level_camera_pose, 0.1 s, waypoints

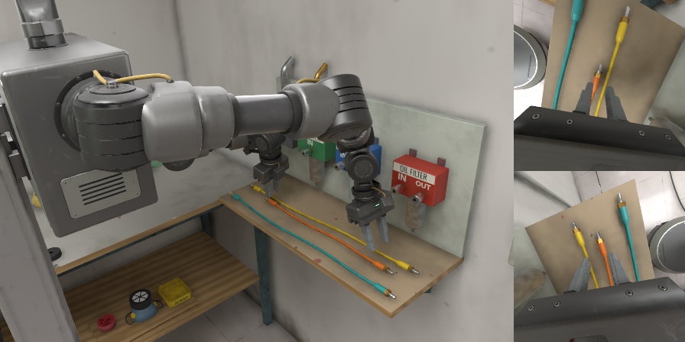R 253 646 866, 20 97 -15, -85 9 -52, 35. L 0 664 1197, -1 97 25, 75 -16 64, 24. Camera 720, -3 44 90, 100 7 0
R563661467520597485415509448035 L500666549499597525575484564024

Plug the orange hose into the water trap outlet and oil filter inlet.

R564668465521596482420506440035 L501669549491596526581492559024
